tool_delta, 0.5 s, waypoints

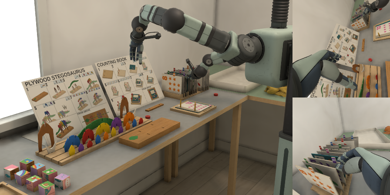R 233 565 2238, -67 51 54, 62 0 78, 0, tips 13 35 104, 20 45 105, 6 45 104, -8 34 53. L -38 369 1777, 0 100 -1, 22 -1 -98, 81, tips 13 10 103, 18 -89 104, 3 -89 105, -11 -90 102. Base. Camera 694, 0 30 96, 100 0 0

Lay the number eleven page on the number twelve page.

R535500480t502516494i498493497m499492497r500500496 L500500500500500500500 B500500500
